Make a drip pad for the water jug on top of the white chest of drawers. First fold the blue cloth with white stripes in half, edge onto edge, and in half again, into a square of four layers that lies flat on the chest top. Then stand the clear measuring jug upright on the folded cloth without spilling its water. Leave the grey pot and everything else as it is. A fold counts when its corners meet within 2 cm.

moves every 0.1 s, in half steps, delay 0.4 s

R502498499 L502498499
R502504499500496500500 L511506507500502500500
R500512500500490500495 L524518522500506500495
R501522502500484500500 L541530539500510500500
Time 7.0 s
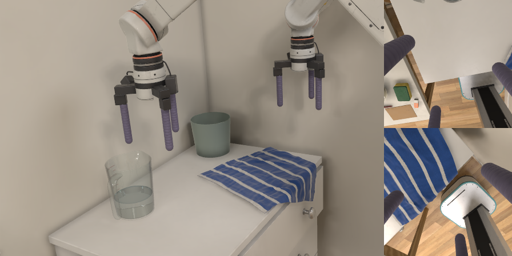C519 R574600563500600500557500582116e636470523 L474589483500600500556500583116e545484428

R500530503500478500493 L554542554498512501496
R501534504500474500500 L562548561498514501500
R501536504500474500496 L565550564501516502496
R501536502502474499500 L566552563501516502500
R500536500502472499496 L565552564500514500496
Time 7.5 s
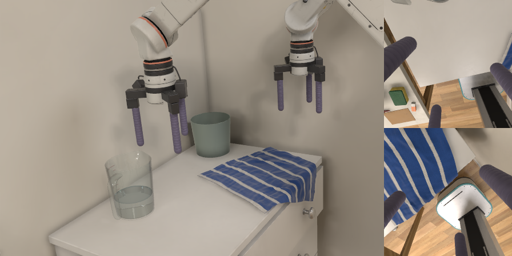C519 R573605563500600500547500589107e634472527 L482596492500600499562500579107e547485434

R498536501500472500500 L565552564500514500500
R498536501500474500497 L565552564500516500497
R500536503501474502500 L563550562501516502500
R500534503501474502497 L561548559503514500497e501538540
R502530499500478500500 L556542553502512499500e488540530
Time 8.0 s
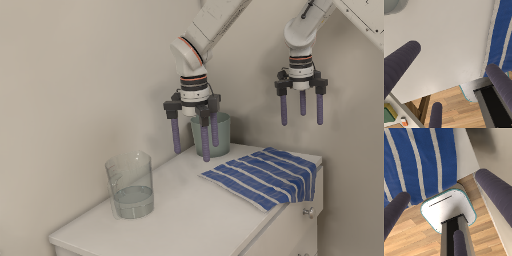C519 R573616564501600500522500598099e630478535 L500611510499600499573501569099e552491447

R499524498502482499500 L544536544500510500500e482538522
R499518498502484499500 L536528533501508502500e483532518
R499512498500488500500 L526520523503508500500e487526513
R502506499500494500500 L517510512e489518509
Le491512505
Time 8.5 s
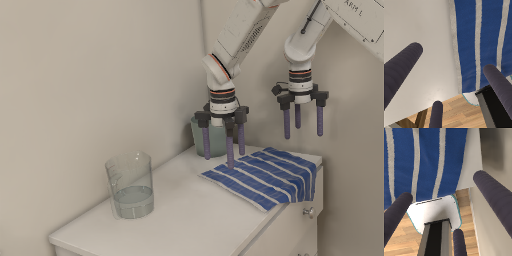C519 R573626565501600501499499600093e626483541 L516625526499600498581502559093e552500457

L500498497500500500500
hold
R500498497 L500498497
hold
hold
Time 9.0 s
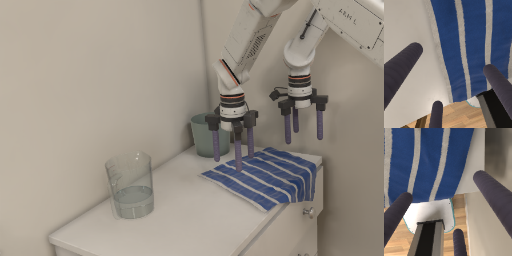C519 R573628566502600501493499600093e626484542 L520628530498600499583502556093e551503459

R501496494 L502496496
hold
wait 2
R502516499500502500500 L499516498
R502536499500504500497 L499538498
R499552498500506500500 L498552501e479540516
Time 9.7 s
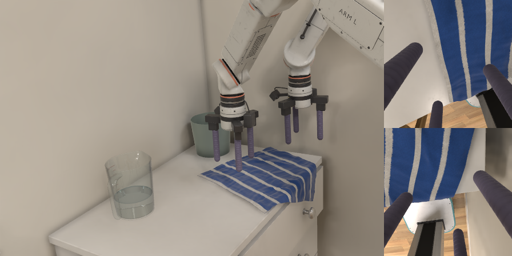C519 R573628565502600501494499600093e626484542 L520627530499600499583502556093e551503459

R499556498501506502500 L498556501e469546509
R500554497501504502500 L500554500e475544510
R500546497 L500546497
R502534499 L502534499
R503524498 L503524498
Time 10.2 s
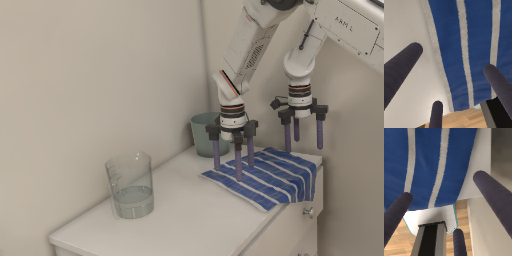C519 R572638566502600501498499600090e619490544 L519638530499600499583502556093e547510461

R500510497 L500510497
R500502497 L500502497
hold
hold
hold
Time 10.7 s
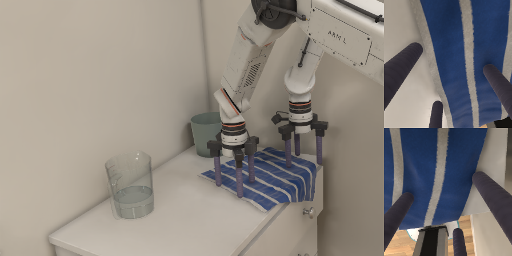C519 R572648566501600501498499600090e613496546 L519647531499600499583502556093e545516464

hold
hold
hold
L502498496
R500498497502502499500 L503502498
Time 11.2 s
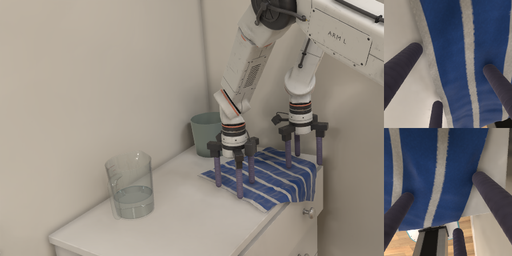C519 R572648566501600501498499600090e613496546 L519647531499600499583502556093e546516464

R499500496502502499494 L502502499500502500493
R499502496 L502502499
R498502497500502500489 L504498499502500499487
R498500497 L504498499
R499500496500500500492 L502500499500500500494
R498502497 L503504500
R498504497500500500495 L504506499501500502494
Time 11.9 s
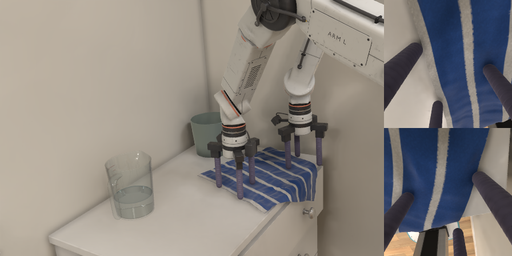C519 R572648565502600501499499600080e612496546 L520648531499600499584502555080e545516464

L504508499
R499504496500500500494 L504508499500500500494
hold
R498506497502500499494 L503506500500500500494
L504506499
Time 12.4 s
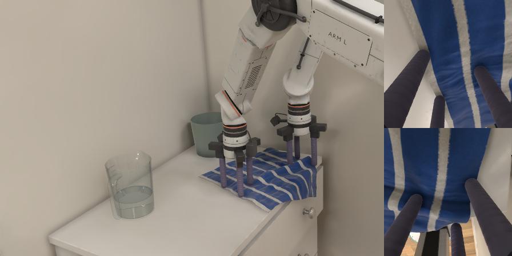C519 R571648565501600501500499600066e612497546 L520648531498600500583501555068e546516464

R499506496502500499494 L504506499498500501493
R499506496
R499504496500500500494 L504506499500500500494
hold
R498506497502500499495 L503504498498500501494
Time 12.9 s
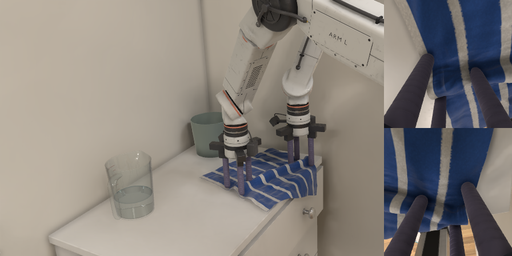C519 R571648564502600501499499600050e611497545 L521648532499600500584501555052e546517465

L504504499
R499504496500500500494 L504506499500500500494
L504506499
R499506496500500500494 L504506499500498500494
hold
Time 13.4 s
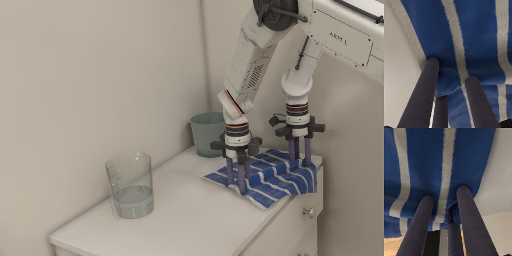C519 R570648564502600501499499600037e611497545 L522648532499600499584502555037e547517465

R499504496502500499494 L503506498500500500494
R496504495 L504506499
R498504497500500500494 L504506499498500501494
R498506497
R500506497500500500495 L504506499500500500495
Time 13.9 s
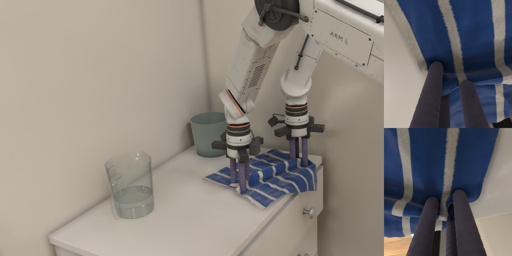C519 R569648564501600501499499600021e610497545 L523648533499600500583501555021e547517465

R499504496 L504506499
R498504497 L503506498
hold
L504508499
hold
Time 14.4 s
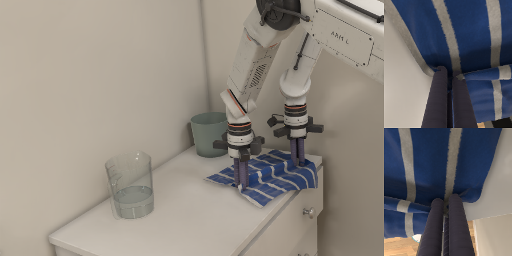C519 R569648563501600501499499600010e610497545 L523648533498600500583502555009e548517466

R500504497
hold
hold
R499488496500496500495 L504490495499500498495e489502493
R498468494499490498495 L502470493496498498495e482494483
